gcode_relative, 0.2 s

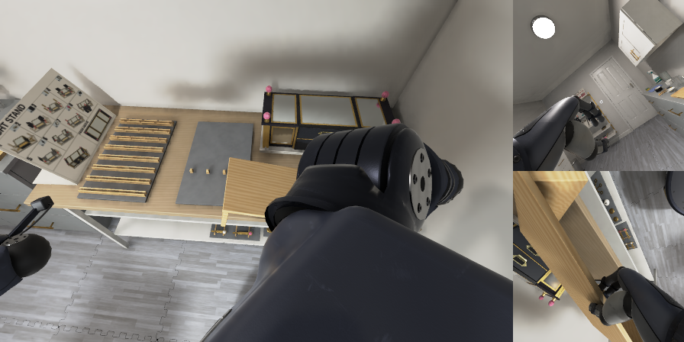R 161 -385 162, 77 -61 21, 17 -13 -98, 4, tips 17 36 124, 22 58 125, 2 53 124, -10 43 55, -22 42 51. L 686 160 356, 65 36 -67, -59 -32 -75, 30, tips 15 -24 125, 24 -69 126, 6 -69 125, -10 -40 66, -21 -39 60. Base. Head -57 55. Camera 90 -62 823, 32 -48 -82, -83 -55 0

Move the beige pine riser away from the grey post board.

T1 G91 G1 X-44.1 Y-25.4 Z-0.3 A0.0 B0.0 C0.0 S0.0
T2 G91 G1 X0.0 Y0.0 Z0.0 A0.0 B0.0 C0.0 S29.4
